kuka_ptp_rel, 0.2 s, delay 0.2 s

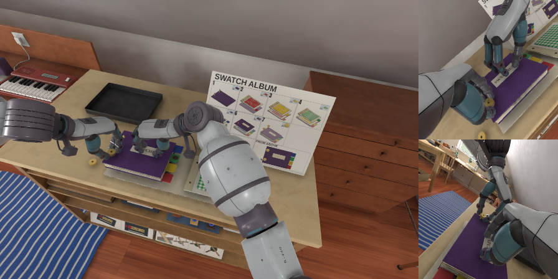R joints 87 36 -58 94 107 -68 -55, 694 3 99, -5 29 -96, -15 95 29, 26, tips 21 35 153, 30 81 155, 6 82 154. L joints 92 52 -71 129 42 -82 66, 637 115 100, 0 -1 -100, -99 13 0, 15, tips 22 -40 153, 34 -77 156, 9 -73 154. Torso joints 407. Base. Camera 369 -301 672, 61 19 -77, 37 -92 7

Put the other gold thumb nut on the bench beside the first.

R: PTP_REL {A1 0.02, A2 -0.01, A3 -0.02, A4 0.03, A5 -0.04, A6 0.02, A7 0.06}
R: GRIP(28.3)
L: PTP_REL {A1 -0.96, A2 -5.05, A3 1.35, A4 -1.97, A5 -1.34, A6 -12.94, A7 12.98}
L: GRIP(0.3)
